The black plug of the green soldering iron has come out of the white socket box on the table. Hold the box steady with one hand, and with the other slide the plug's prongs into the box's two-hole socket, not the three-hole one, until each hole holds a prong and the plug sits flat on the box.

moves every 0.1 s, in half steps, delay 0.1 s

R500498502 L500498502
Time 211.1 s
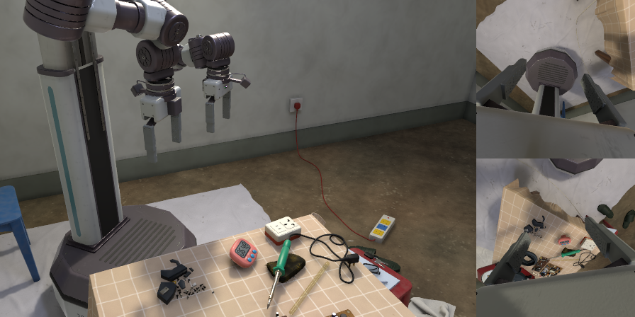C529 R454624485500600500538500593104e421531442 L484637555500600501462500407104e438601610

hold
R502498502500498500500
R504500504500494500500 L498500502
R508502505500488500500
R512502505502484500500
R516504505502480500500e512494503
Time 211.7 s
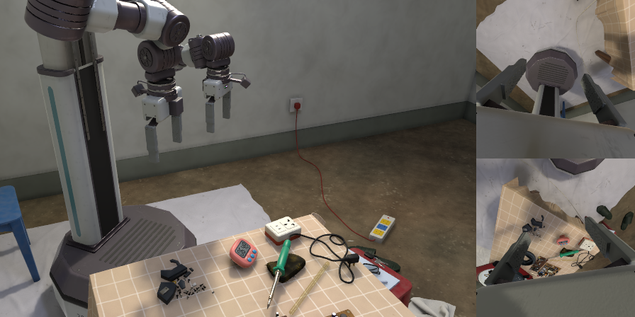C529 R455624485500600501533500594104e422532442 L483637555500600501462500407104e438601610

R522504506502476498500e516494505
R528506506502470498500e520492506
R530506507504466498500e519494508
R536506505504460498500e521492508
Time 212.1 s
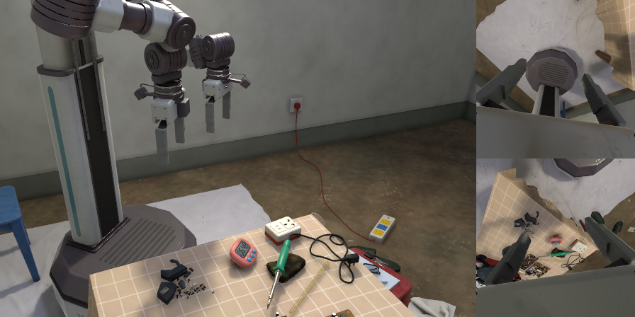C529 R460625486500600503516497599104e425530443 L483637555500600501462500407104e438601610

R540506503502458496500e525492510
R544506504502454494500e525492510
R550504502503450492500e529488512
R554504501503446492500e527490512
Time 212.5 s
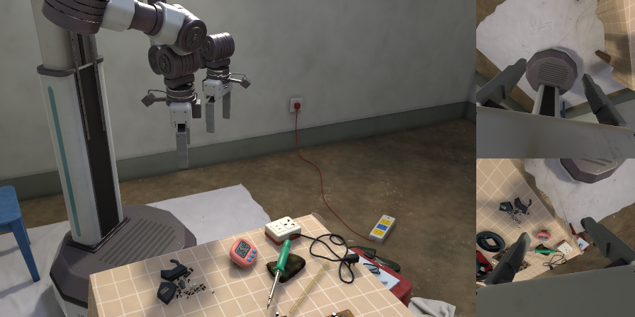C529 R468627487501600505486495599104e430528446 L483637555500600501462500407104e438601610

R558502497501442490500e527486512
R563502495501440488500e529486514
R569500492499436486500e533482517
R573498490495434484500e535482519
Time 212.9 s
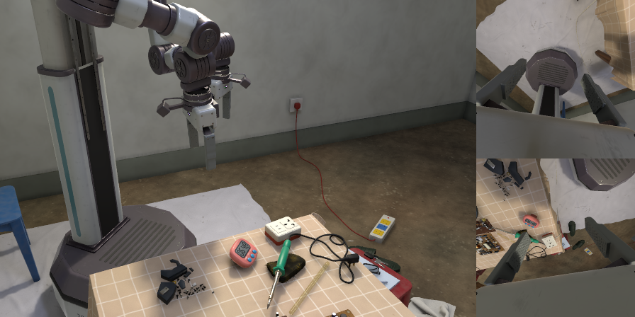C529 R480628486505600508448496586104e436526448 L483637555500600501462500407104e438601610

R577494486494430481500e536480521
R580490483492430481500
R584484481490428479500
R586482479488426479500
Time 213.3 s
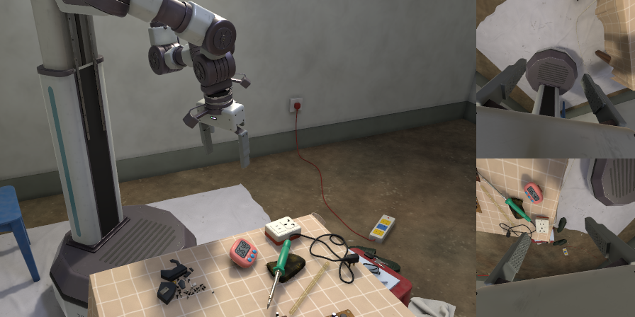C529 R496627482513599508415507552104e442522452 L484637555500600501462500407104e438601610

R591476474484424477500e536478525
R591470474480424476500
R591464472476424474500
R591460470474424474500
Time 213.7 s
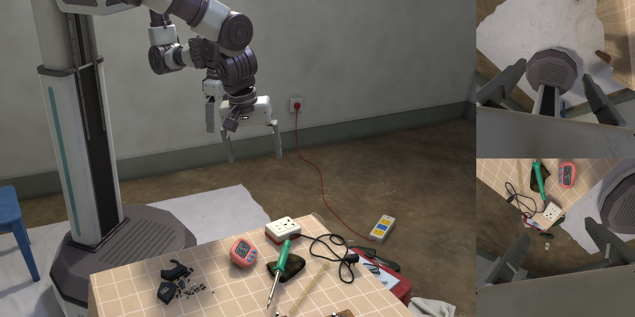C529 R513623477524597507403524502104e448517457 L484637555500600501462500407104e438601610

R591454470472424476500
R589450469470426477500
R589442471466426475500
R585440473464430475500
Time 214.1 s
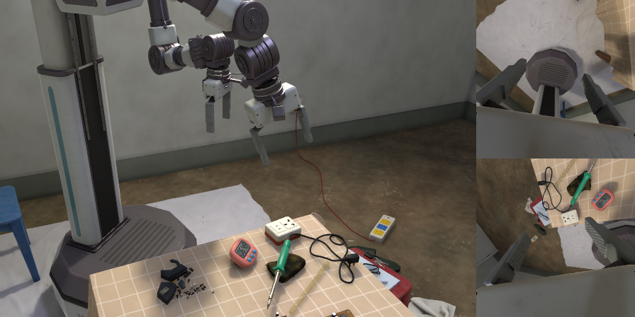C529 R532614471536593505420534450104e453512462 L483637555500600501462501407104e438601610

R580434475462432477500
R574434474462436479500
R570432478461440481500e518484524
R566432481461444481500e516488521
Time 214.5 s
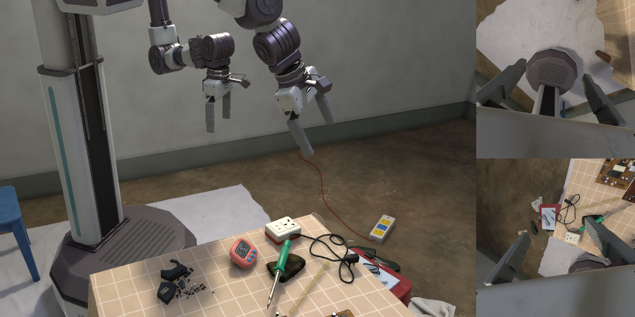C529 R547602465549587502457526413104e457507466 L483637555500600501462500407104e438601610

R559434485463448483500e516490521
R553436486465452483500e516488521
R547440488465456485500e512490519
R541444491469462487500e514496519
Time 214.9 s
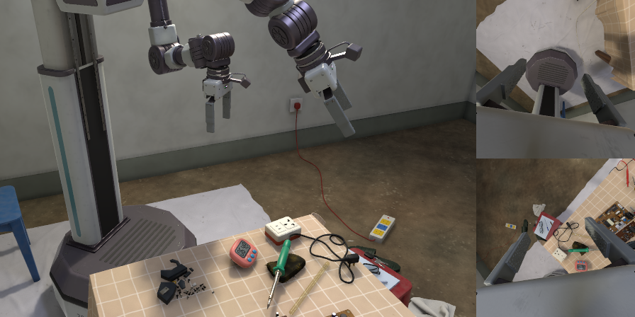C529 R559590462558581500493506400104e460504470 L483637555500600501462500407104e438601610

R537448495471466490500
R528454496477472490500
R522460498479478490500
R516470499485484493500
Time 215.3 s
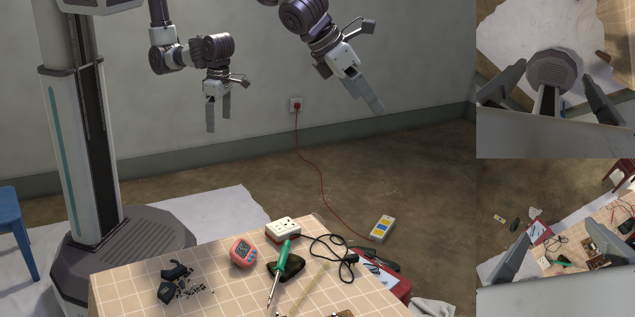C529 R566580460564577499515487402104e461501472 L484637555500600501462500407104e438601610

R512478501488488495500
R506486501494492498500
hold
hold
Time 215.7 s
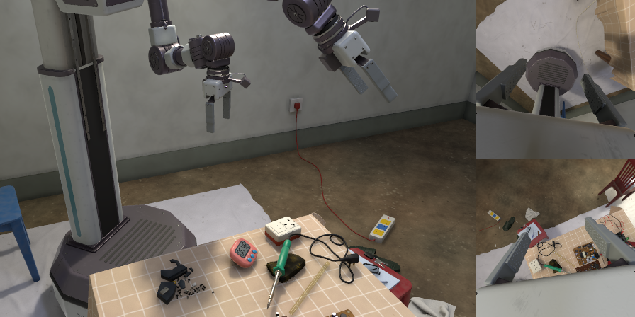C529 R569577460566575499522480405104e461501473 L484637555500600501462500407104e438601610

R496498502
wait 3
R498498504498500500500
R496496506
hold
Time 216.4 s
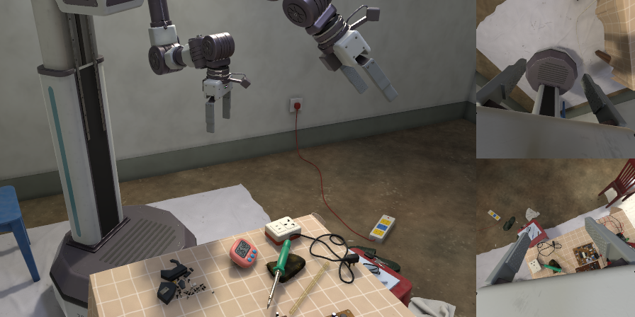C529 R569577460566575499522479405104e461500473 L483637555500600501462500407104e438601610

hold
hold
R498498502500500500460 L506490495497504492500
R498498502500500500460 L515482485491508483500
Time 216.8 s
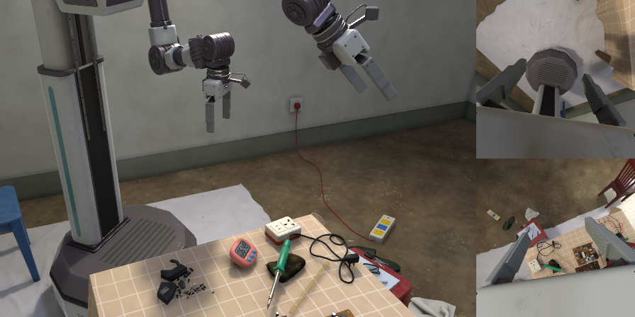C529 R569576460566575499522479405102e461500473 L484636554501600500462500408104e438601610

R496496504500500500460 L526470474486512473500
R496496504500500500460 L535462467481514466500
R498496502500500500460 L540454459479518460500
L542450457477518460500
